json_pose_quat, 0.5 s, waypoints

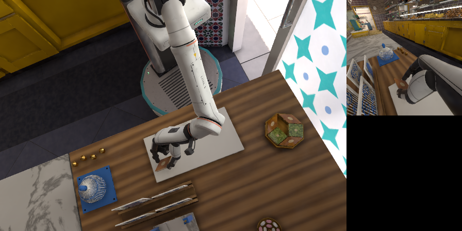R 607 -385 83, 32 -55 -77, -87 -49 -1, 17, tips 21 39 177, 21 93 178, 9 62 98, -14 58 87, -31 57 79. Base. Camera 831 -281 1011, -37 4 -93, 55 81 -18
{"arm": {"position": [0.607, -0.385, 0.083], "rotation": [0.168, 0.810, -0.478, 0.294], "gripper": 0.017, "thumb": [0.021, 0.039, 0.177], "index": [0.021, 0.093, 0.178], "middle": [0.009, 0.062, 0.098], "ring": [-0.014, 0.058, 0.087], "little": [-0.031, 0.057, 0.079]}, "base": [0.000, 0.000, 0.000]}

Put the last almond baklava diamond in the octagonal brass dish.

{"arm": {"position": [0.607, -0.385, 0.091], "rotation": [0.169, 0.810, -0.478, 0.294], "gripper": 0.002, "thumb": [0.021, 0.044, 0.176], "index": [0.022, 0.089, 0.177], "ring": [-0.014, 0.058, 0.088], "little": [-0.030, 0.057, 0.079]}}
